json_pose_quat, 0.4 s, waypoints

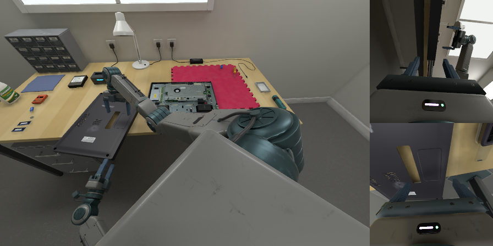R 735 -197 855, -17 34 -93, -83 -56 -5, 110. L 551 10 763, 58 -81 0, 0 0 100, 61. Camera 104 -58 1403, 41 -47 -78, -76 -66 0
{"right": {"position": [0.735, -0.197, 0.855], "rotation": [0.114, -0.868, 0.458, 0.156], "gripper": 0.110}, "left": {"position": [0.551, 0.010, 0.763], "rotation": [0.672, 0.674, 0.216, 0.216], "gripper": 0.061}}

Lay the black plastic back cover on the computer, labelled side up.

{"right": {"position": [0.735, -0.197, 0.826]}, "left": {"position": [0.551, 0.009, 0.763], "rotation": [0.673, 0.674, 0.216, 0.216]}}
